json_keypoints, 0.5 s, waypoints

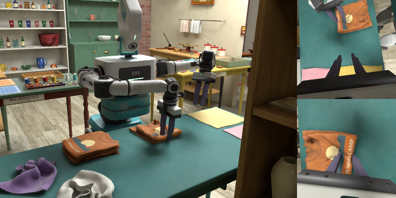R 441 -9 798, -12 1 -99, 99 -1 -12, 45. L 409 233 911, 14 -31 -94, -99 -2 -14, 40. Base. Camera 1396 -782 1350, -79 55 -29, 57 82 2
{"right": {"points": [455.3, -10.1, 917.0, 408.8, -8.9, 801.7, 473.5, -9.7, 794.0]}, "left": {"points": [392.0, 270.3, 1024.4, 378.8, 232.5, 907.3, 438.3, 234.0, 915.5]}, "base": [0.0, 0.0, 0.000]}

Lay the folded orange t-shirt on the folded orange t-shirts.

{"right": {"points": [441.5, -10.1, 917.3, 412.0, -9.3, 799.4, 450.3, -9.7, 796.0]}, "left": {"points": [392.1, 270.2, 1024.4, 379.0, 232.6, 907.3, 438.4, 234.0, 915.6]}, "base": [-0.3, 0.0, 0.000]}
